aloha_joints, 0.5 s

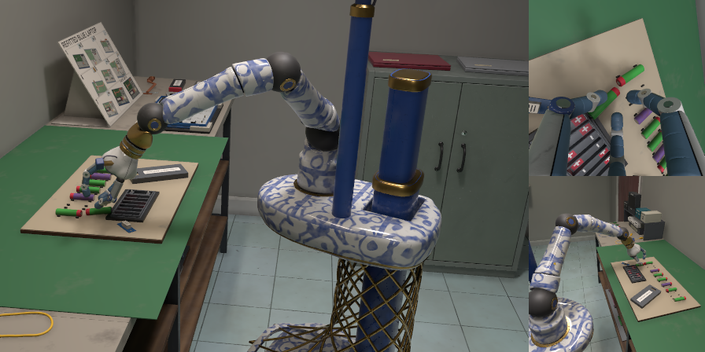R joints -89 46 -45 83 25 32 75, 448 530 62, 49 27 -83, 78 -56 28, 31, tips 0 -24 147, 20 12 146, -21 12 146. Torso joints 503. Base. Camera -529 1634 712, 40 -84 -37, -89 -45 5
[-1.545, 0.804, -0.793, 1.449, 0.435, 0.554, 1.309, 0.22, 0.000, -0.024, 0.147, 0.020, 0.012, 0.146, -0.021, 0.012, 0.146, 0.503, 0.000, 0.000, 0.000]

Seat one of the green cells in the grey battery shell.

[-1.534, 0.838, -0.771, 1.468, 0.451, 0.505, 1.313, 0.22, 0.000, -0.022, 0.147, 0.019, 0.012, 0.146, -0.020, 0.012, 0.146, 0.503, 0.000, 0.000, 0.000]
